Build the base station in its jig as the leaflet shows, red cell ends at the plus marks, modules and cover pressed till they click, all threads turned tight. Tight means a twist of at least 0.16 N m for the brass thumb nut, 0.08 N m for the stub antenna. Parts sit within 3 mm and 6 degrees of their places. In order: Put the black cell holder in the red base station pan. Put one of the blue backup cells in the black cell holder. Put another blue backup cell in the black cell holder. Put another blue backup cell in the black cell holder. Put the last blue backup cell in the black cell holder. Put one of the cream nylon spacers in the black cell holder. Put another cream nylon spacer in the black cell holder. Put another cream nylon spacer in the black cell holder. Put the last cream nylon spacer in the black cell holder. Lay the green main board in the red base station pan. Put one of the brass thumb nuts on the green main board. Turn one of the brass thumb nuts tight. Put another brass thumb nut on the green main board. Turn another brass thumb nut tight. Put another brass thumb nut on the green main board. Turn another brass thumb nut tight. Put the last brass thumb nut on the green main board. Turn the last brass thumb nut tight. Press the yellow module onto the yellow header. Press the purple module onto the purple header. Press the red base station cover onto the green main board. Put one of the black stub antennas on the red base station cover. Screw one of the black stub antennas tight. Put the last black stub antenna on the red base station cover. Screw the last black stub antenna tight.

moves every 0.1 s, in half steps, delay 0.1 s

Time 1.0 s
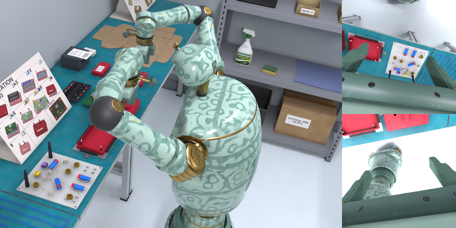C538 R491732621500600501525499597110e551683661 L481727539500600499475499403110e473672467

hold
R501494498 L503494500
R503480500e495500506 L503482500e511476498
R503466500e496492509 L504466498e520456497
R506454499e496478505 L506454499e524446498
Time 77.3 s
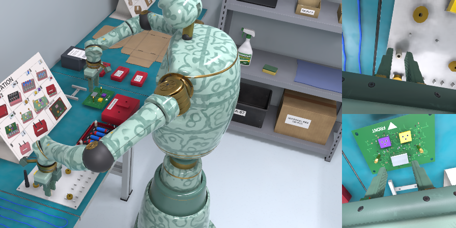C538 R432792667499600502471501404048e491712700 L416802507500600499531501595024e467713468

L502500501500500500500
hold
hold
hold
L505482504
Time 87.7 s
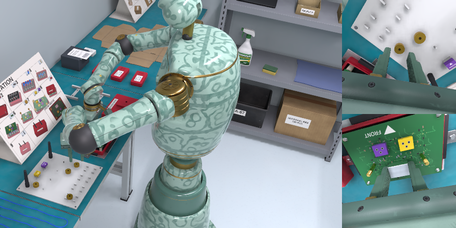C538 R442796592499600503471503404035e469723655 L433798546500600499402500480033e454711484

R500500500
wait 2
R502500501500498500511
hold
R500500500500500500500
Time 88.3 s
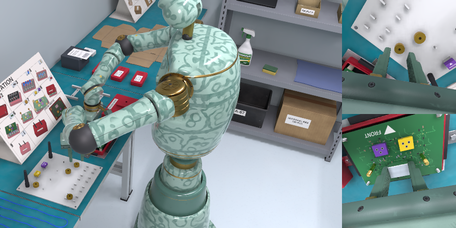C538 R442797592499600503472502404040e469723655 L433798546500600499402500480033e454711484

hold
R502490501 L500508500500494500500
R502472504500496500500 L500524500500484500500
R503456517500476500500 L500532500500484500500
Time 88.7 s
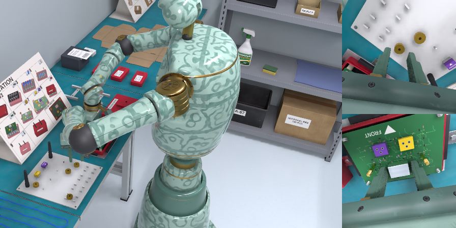C538 R442795593499600502472502404046e469722656 L433799546500600500403500476033e454713484

R507450542500444500500 L498532499500492500500
R512452563501418498500 L500522500
R513462574501404498500 L500508500
R513472578501398498495 L502500501500500500478
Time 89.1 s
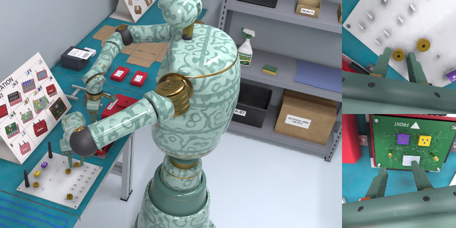C538 R443785603499600503519503402046e469710669 L433805546500600499404500471033e454716485

R514478579500396497500 L503500500
R514480579500398497500
R513480581501396498500
R513480578501398498496
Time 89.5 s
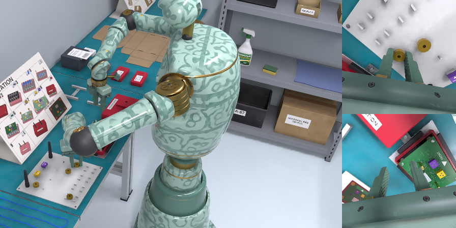C538 R446780620499600502583502445041e474699683 L433805546500600499404500471022e454716485

R513478578501398498500
R513478578501398498500
R513480581501394498500
R513482578501398498500
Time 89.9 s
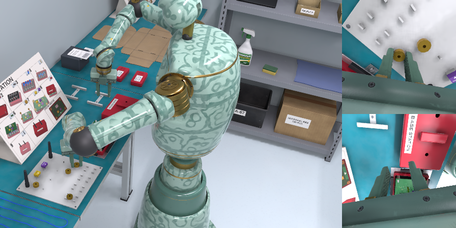C538 R449775638499600502598501521037e484689695 L433805546500600499404500471022e454716485

R512482575501400498500
R513486571501406498495
R512494565501414498500
R507504552501432498500e535504527
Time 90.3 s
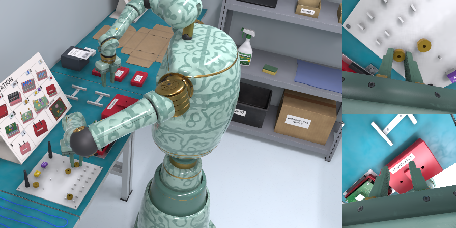C538 R452772654499600502558499582032e494684704 L433805546500600499404500471022e454716485

R504514535501454498500e520514517
R503516520503474500500e506508505
R503512507e498500499
Re497500498
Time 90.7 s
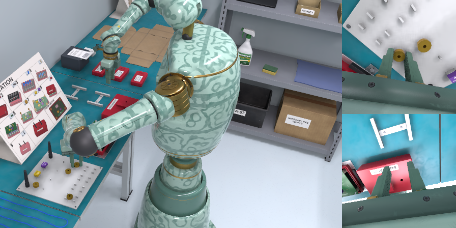C538 R453775661499600502530498595032e496685706 L433805546500600499404500471022e454715486

R501502498500500500500
hold
hold
hold
R500500500 L502482504500498500500
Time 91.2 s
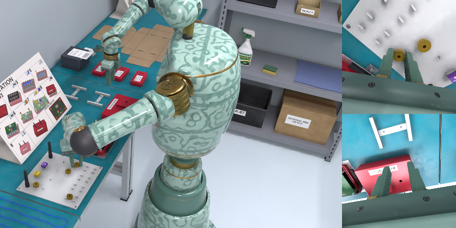C538 R453776661500600502530498595032e496686706 L433805546500600499404500471022e454715486

L506466512500490500500
L519458536500470500500
L533456563500448500500
L546462587500428500500
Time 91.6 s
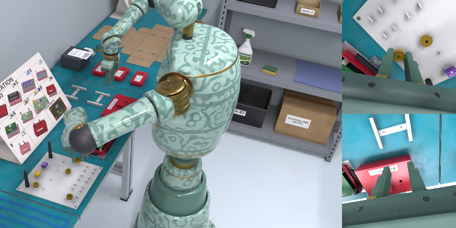C538 R453776661500600502530498595032e496686706 L436798552500600499411500455022e451712489

L552472602500416500500
L556480607500412500500
L556484607501412498500
L554486603503414500500
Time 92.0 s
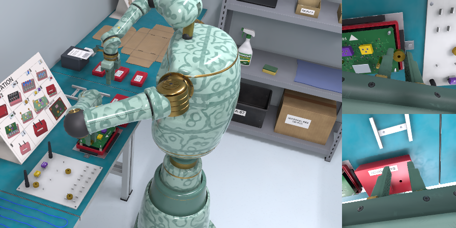C538 R453776661500600502530498595032e496686706 L447792574500600499455499411022e444711510

L554488600502416501500
L551492593500420500500
L543500580501432498500
L531508557503450500500
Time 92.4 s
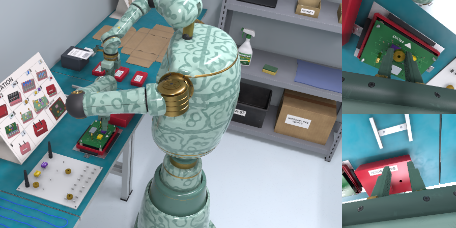C538 R453776661500600502530498595032e496686706 L458790596500600498515498401022e444710532

L518516533502470501500
L508514516502486501500
L504508505
hold
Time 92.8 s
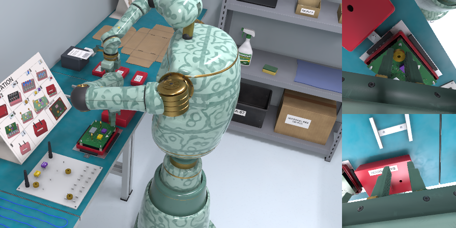C538 R453776661500600502530498595032e496686706 L462793603500600499534499406022e445712537

hold
hold
L510500503
L521502505
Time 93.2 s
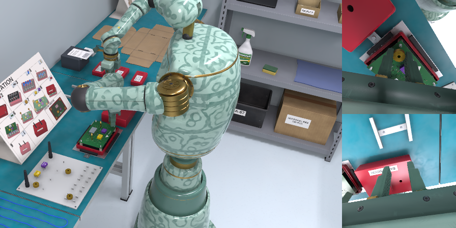C538 R453776661500600502530498595032e496686706 L463794603500600500534500406022e445713537

L515504503
L506508502
L503512500
L501514498
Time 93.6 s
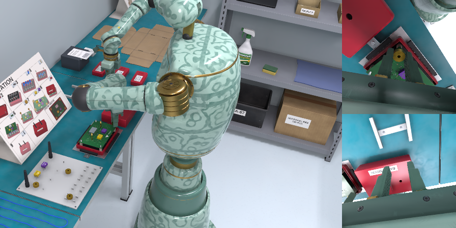C538 R453776661500600502530498595032e496686706 L465795603500600499534500406022e445713538

L501510498
hold
hold
L500502500500530500500
L500502500500566500500
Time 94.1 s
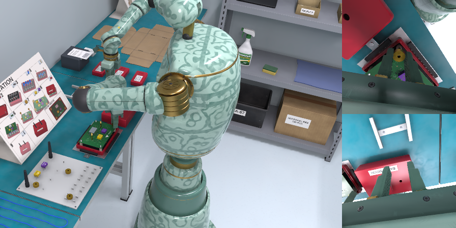C538 R453776661500600502530498595032e496686706 L465797603500600500530500405022e446715538

L500502500500592500500
L500502500500608500500
L500502500500616500500
L500502500500616500500
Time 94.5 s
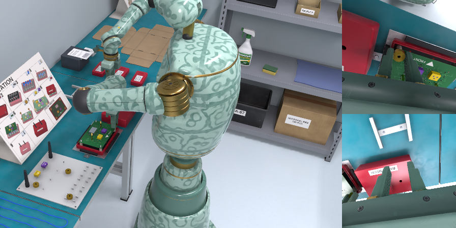C538 R453776661499600502530498595032e496686706 L465797603500600500460500408022e446716538

L500502500500620500500
L500502500500618500500
L500502500500618500500
L500502500500618500500
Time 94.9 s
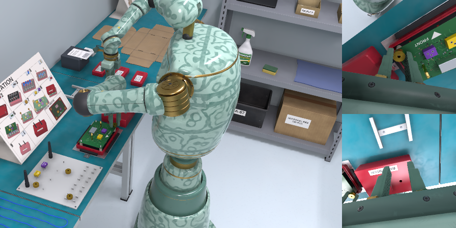C538 R453776661499600502530498595032e496686706 L465797603500600500407500464022e446718537

L500502500500620500500
L500502500500618500500
L500502500500618500500
L500502500500618500500
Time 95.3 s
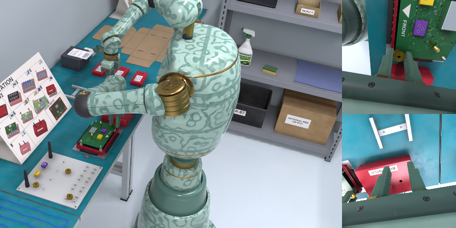C538 R453776661499600502530498595032e496686706 L465797603500600499420500560022e447720536

L498502499500618500500
L498502499500618500500
L498502499500616500500
L498502499500618500500
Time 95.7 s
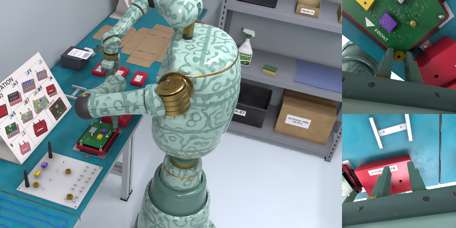C538 R453776661499600502530498595032e496686706 L465797603500600499486501599022e447721536

L498502499500618500500
L498502499500616500500e504516495
L498502499500618500500
L498502499500616500500
